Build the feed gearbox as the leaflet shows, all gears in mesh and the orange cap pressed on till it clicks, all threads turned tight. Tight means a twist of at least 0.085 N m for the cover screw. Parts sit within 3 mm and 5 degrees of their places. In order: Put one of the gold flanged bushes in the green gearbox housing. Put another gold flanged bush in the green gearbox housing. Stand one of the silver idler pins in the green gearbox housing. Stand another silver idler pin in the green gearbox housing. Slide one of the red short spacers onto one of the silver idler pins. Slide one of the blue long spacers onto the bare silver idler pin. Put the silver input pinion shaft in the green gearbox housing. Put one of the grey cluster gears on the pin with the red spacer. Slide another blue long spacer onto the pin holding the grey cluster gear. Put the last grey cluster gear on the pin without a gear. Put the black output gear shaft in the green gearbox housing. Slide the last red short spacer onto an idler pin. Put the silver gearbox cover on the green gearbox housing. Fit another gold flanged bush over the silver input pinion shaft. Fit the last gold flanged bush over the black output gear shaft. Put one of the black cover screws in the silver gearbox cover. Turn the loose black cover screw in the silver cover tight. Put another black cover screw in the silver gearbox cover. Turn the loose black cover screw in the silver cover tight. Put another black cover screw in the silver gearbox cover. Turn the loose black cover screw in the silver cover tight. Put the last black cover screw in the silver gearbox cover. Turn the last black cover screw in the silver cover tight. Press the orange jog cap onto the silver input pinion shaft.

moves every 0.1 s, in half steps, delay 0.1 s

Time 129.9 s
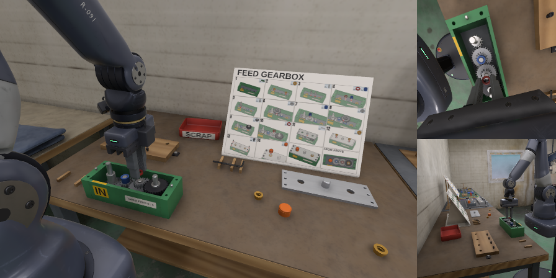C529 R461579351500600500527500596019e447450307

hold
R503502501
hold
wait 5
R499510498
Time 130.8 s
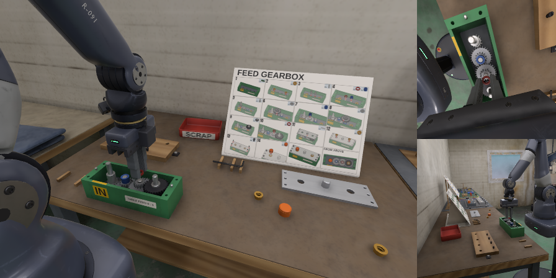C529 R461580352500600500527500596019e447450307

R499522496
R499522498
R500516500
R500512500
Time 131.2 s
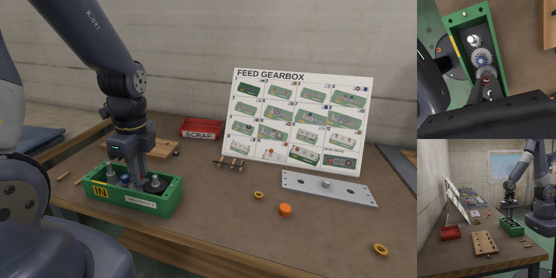C529 R461583351500600500527500596019e448451311

R500510500
hold
R501502497
hold
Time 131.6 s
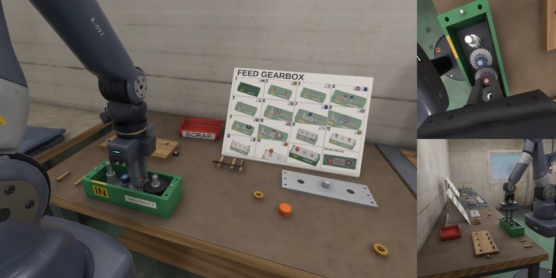C529 R461585351500600500527500596019e449452313

hold
R500500500500500500510
hold
hold
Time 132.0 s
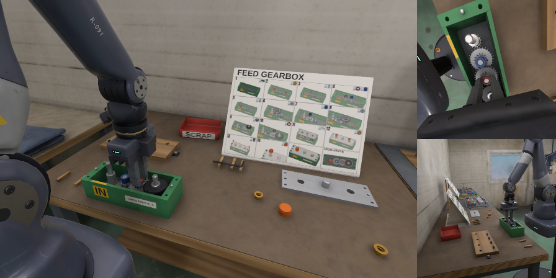C529 R461585351500600500527500596024e449452313

hold
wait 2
R502470499
R504442499
R517432500500494500500
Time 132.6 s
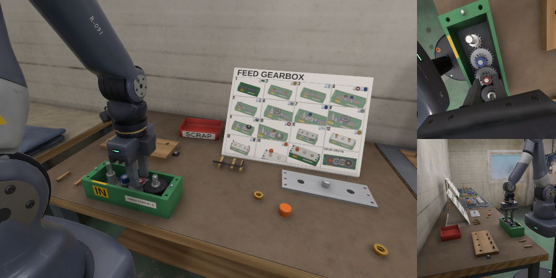C529 R461583351500600500527500596029e448451311

R537438503500486500511
R566452505500476500500
R588468508499468498500
R600480510499464498500
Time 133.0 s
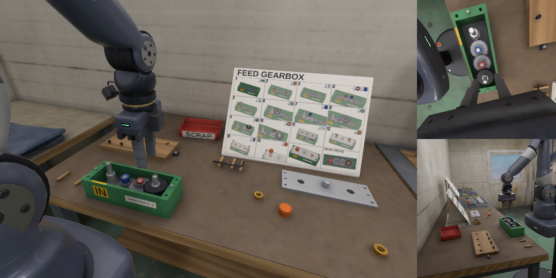C529 R469570352500600501517499599040e446449299

R602488509500464500500
R602494509499464498500
R602498509499464498500
R600502510499464498500
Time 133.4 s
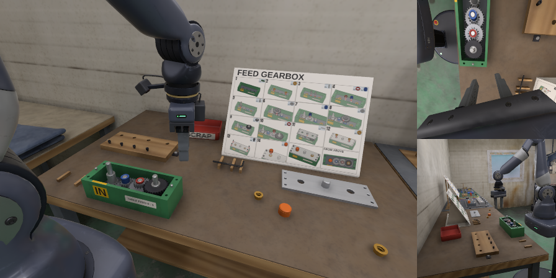C529 R491566355500600501490499599040e453450305

R602504509499462498500
R599506508499464498500
R602508509499464498500
R600510510499464498500
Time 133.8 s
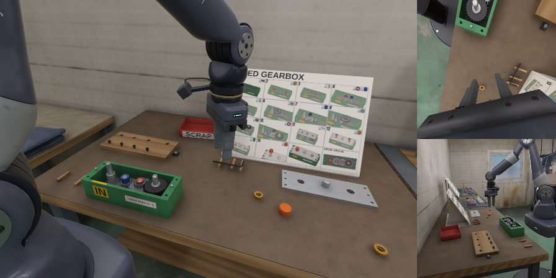C529 R513567357499600500463500593040e466454312

R600512510499464498500
R599512508499464498500
R599514508500464500500
R600516510502464499500
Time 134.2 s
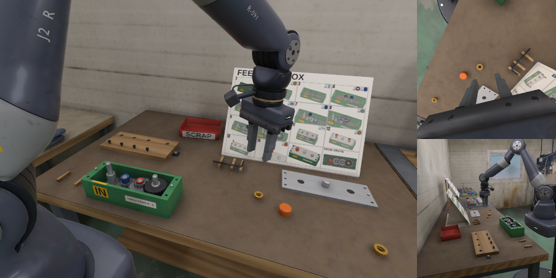C529 R535570360500600500439500579040e480462318

R598520511501464497500
R597522509499464498500
R597526509499464498500
R597530509501464497500
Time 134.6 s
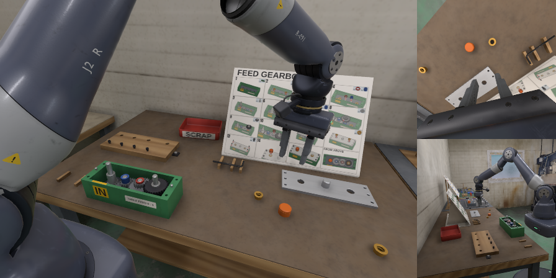C529 R557574362499600500419500559040e495473322

R595534508501466497500
R582538508499470498500
R564540506500476500500
R540534504502486499500
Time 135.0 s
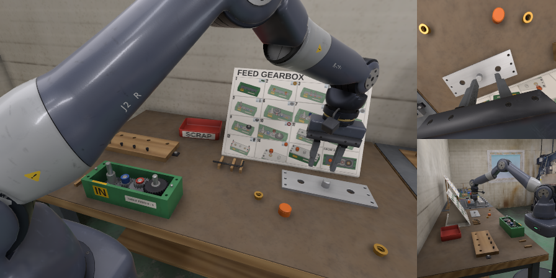C529 R577582365500600500407500536040e509491326

R522526502501492497500
R509518501
R502512499
R499504498
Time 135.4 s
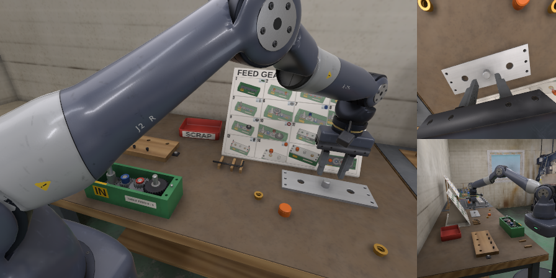C529 R584589366500600500404500529040e514500327

R497500499500500500500
hold
hold
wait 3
R497496497
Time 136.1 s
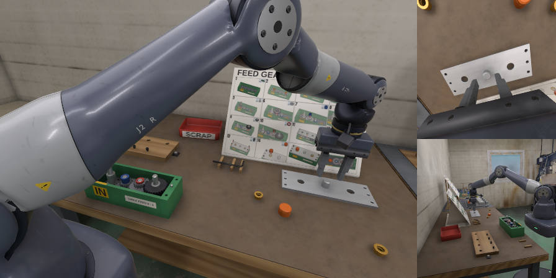C529 R584589365500600500404500529040e514500327

hold
R497498499
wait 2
R497512499
R497528497
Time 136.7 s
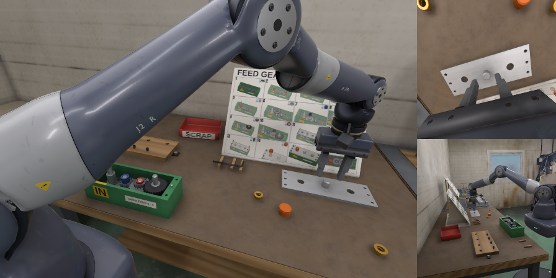C529 R583589365500600500404500529040e514500327

R495532498
R497526499
R497514499
hold
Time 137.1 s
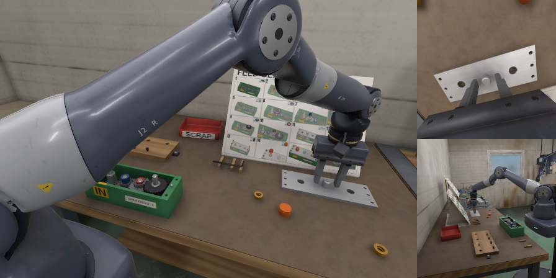C529 R583596365500600500404500529040e515502328

R497498499
R497498499500500500460
hold
hold
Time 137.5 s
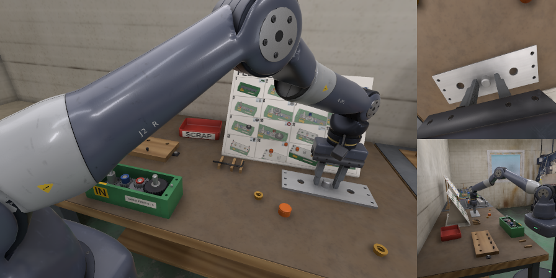C529 R583596365500600500404500529033e515502328

hold
hold
hold
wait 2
R497468499
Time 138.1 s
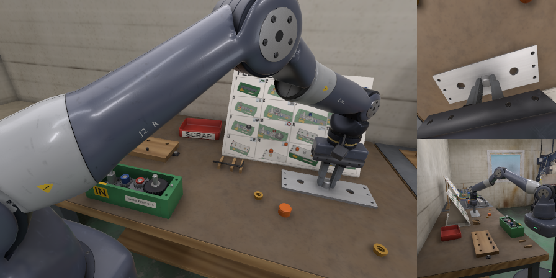C529 R583596365500600500404500529019e515502328

R496438500
R484414497
R466410495
R441416496
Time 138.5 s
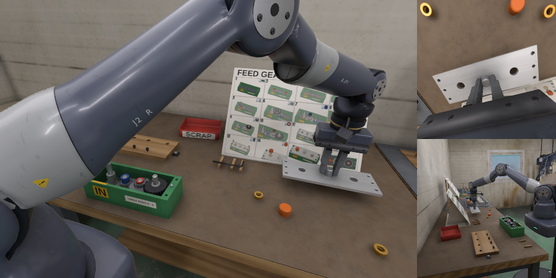C529 R581583365500600500404500529019e512496327

R419434496
R406448494500498500500
R399456493
R397464493
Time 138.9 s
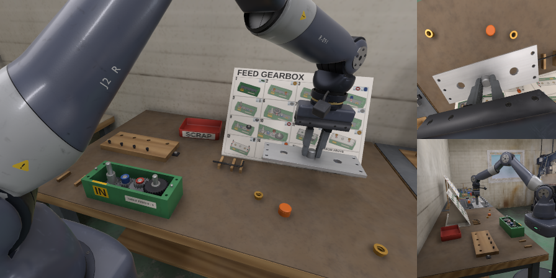C529 R563570364500600500404500528019e500478323

R397470493
R397474493
R395476492
R397480493
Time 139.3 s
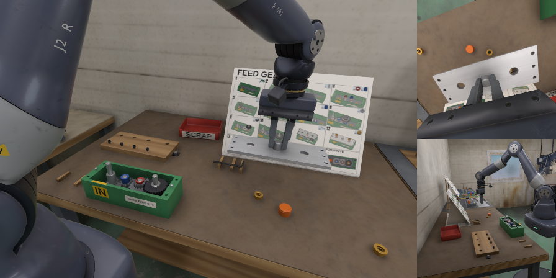C529 R541565362500600500404500528019e484464319

R395482494
R397486493
R395486494
R395488494
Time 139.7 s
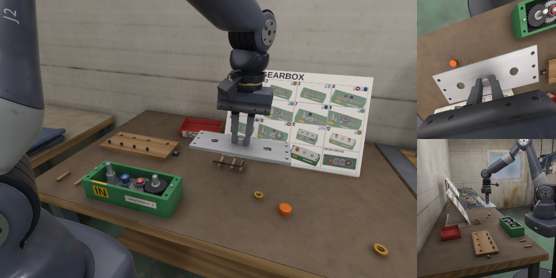C529 R518562360500600500404500528019e468455313

R395490494
R397494493
R395496494501498502500
R395498494
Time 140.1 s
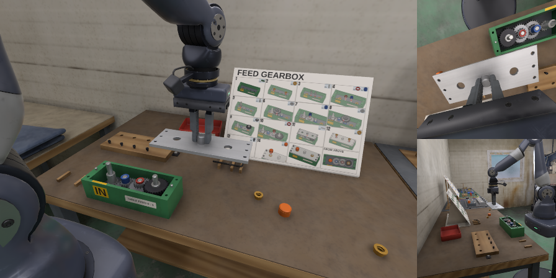C529 R495560359501600500404501528019e455450306

R395500494
R397506493
R400510494
R413514496
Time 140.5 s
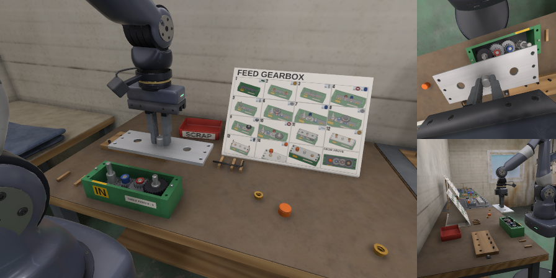C529 R472562357501600500404501527019e446448298

R428518497
R450518497
R472516500
R487514500
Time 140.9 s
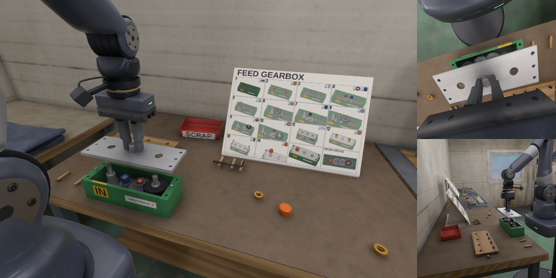C529 R458566356500600500404500527019e443448296

R496510501
hold
R500498500
hold
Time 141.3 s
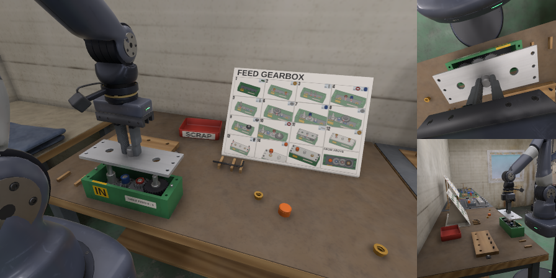C529 R457568356500600500404500527019e443448298

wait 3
R503498501
R504500500
hold
hold
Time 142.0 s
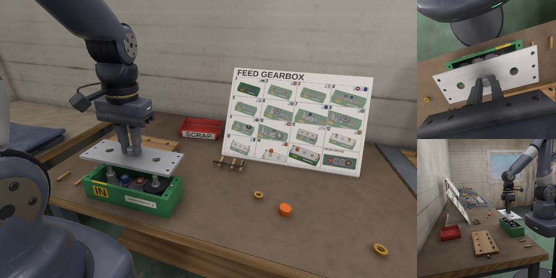C529 R457568356500600500404500527019e444448299

hold
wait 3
R496502489
R493508481
R494516483
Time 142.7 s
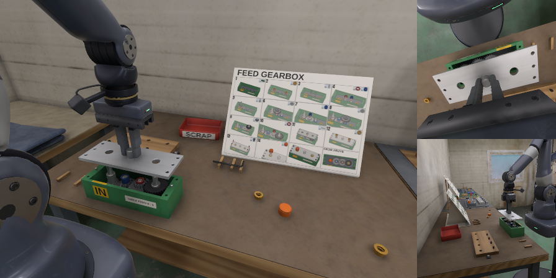C529 R457569355500600500404500527019e443448298

R497524491
R499532496
R499536498
R502528499
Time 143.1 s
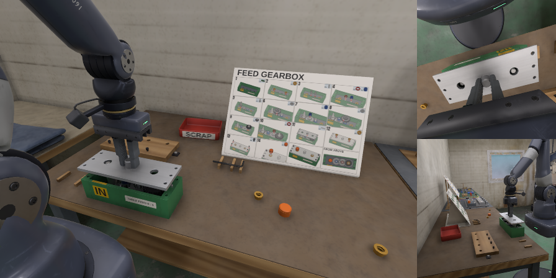C529 R456576353500600500404500527019e444449302

R501516497
R501512497
R500512500
R500506500
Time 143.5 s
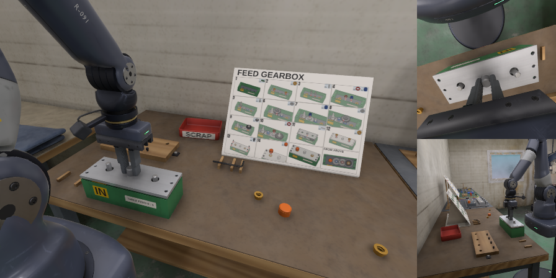C529 R456580353500600500404500527019e446450308

hold
hold
R502500499500500500511
hold
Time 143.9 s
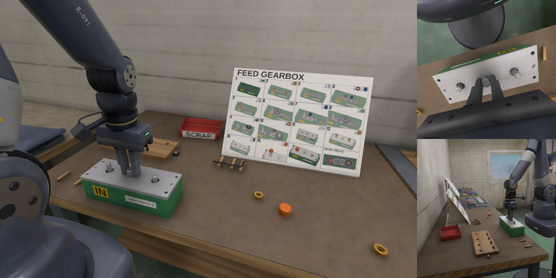C529 R456581353500600500404500527021e446450309

hold
hold
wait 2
R502476499
R506452500
